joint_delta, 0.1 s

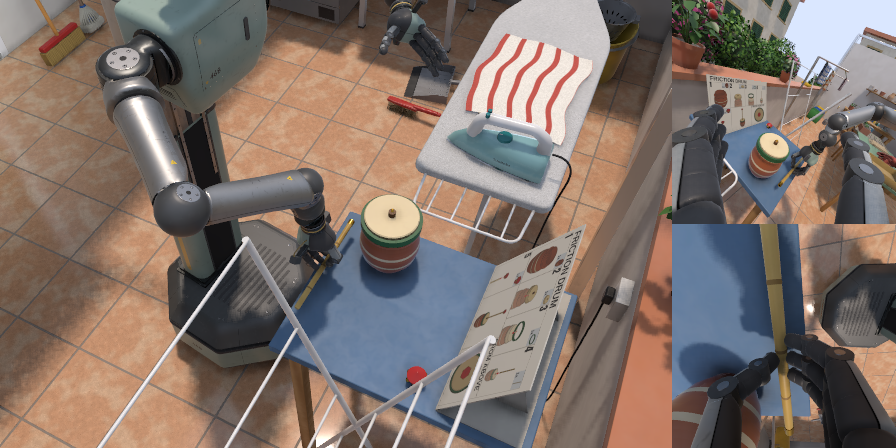R joints 85 35 -111 108 -60 -14 -24, 474 -128 54, 9 10 -99, -99 -7 -10, 6, tips 0 -14 145, 23 9 147, 0 9 147, -23 9 146. L joints 10 116 -50 135 39 22 -164, 467 259 413, 63 -77 -7, -70 -60 39, 126, tips 0 76 145, 23 -74 147, 0 -74 147, -23 -74 147. Torso joints 793. Base. Camera 1017 -853 1364, -35 50 -79, 83 56 -1

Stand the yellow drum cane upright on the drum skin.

R498607515617585423461494t500535477i500480490m500478489r500481490 L500499500499500500500500 B500500500
